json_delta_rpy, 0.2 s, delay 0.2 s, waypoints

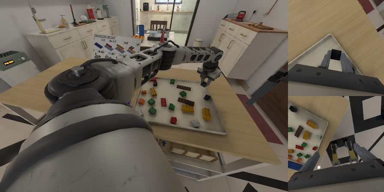R 402 26 263, 0 0 -100, 0 -100 0, 110. L 677 332 67, 38 1 -93, 3 -100 0, 30. Base. Head 62 44. Camera 79 72 444, 34 63 -70, 88 -47 0

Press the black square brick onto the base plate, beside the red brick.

{"right": {"position": {"x": 0.0, "y": 0.3, "z": 0.3}}, "left": {"position": {"x": -89.0, "y": 26.2, "z": 13.9}, "rotation": {"roll": -0.1, "pitch": 0.4, "yaw": -22.9}, "grip": 0.00}, "head": {"pan": -0.2, "tilt": 0.0}}
